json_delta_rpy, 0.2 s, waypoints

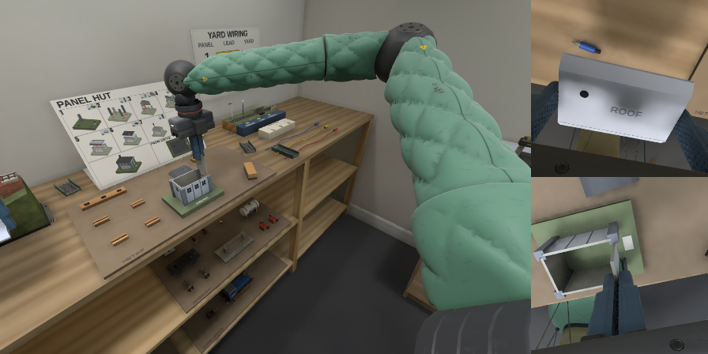R 763 -171 142, -6 -2 -100, 31 -95 0, 2. L 628 274 160, -16 -5 -98, 31 -95 0, 105. Camera 139 -42 481, 72 -41 -56, -49 -87 1

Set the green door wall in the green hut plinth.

{"right": {"position": {"x": 0.6, "y": -0.1, "z": -4.4}, "rotation": {"roll": 0.4, "pitch": -0.2, "yaw": 0.0}, "grip": 0.00}, "left": {"position": {"x": 0.1, "y": 0.0, "z": 0.1}, "grip": 0.87}}
